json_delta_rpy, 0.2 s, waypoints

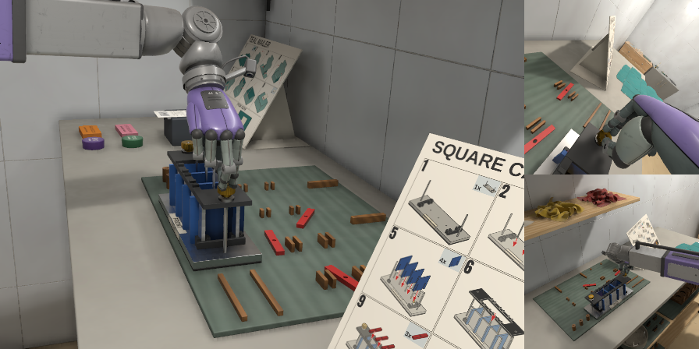R 668 -45 947, 1 0 -100, -9 -100 0, 8, tips 15 36 120, 23 58 122, 7 61 122, -8 28 67, -17 30 59. Base. Camera 343 -800 1229, 43 84 -32, 90 -44 4

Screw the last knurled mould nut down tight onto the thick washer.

{"arm": {"position": {"x": -0.1, "y": -0.6, "z": -6.0}, "rotation": {"roll": -0.6, "pitch": 0.5, "yaw": -27.3}, "grip": 0.10, "thumb": {"thumb_x": 1.1, "thumb_y": -0.3, "thumb_z": 0.5}, "index": {"index_x": 0.0, "index_y": 1.3, "index_z": 0.0}, "middle": {"middle_x": -0.1, "middle_y": -1.3, "middle_z": -0.1}, "ring": {"ring_x": 0.0, "ring_y": 1.1, "ring_z": 0.9}, "little": {"little_x": 0.0, "little_y": 1.0, "little_z": 4.1}}, "base": {"forward": -0.2, "left": 0.2, "turn_left": 0.0}}
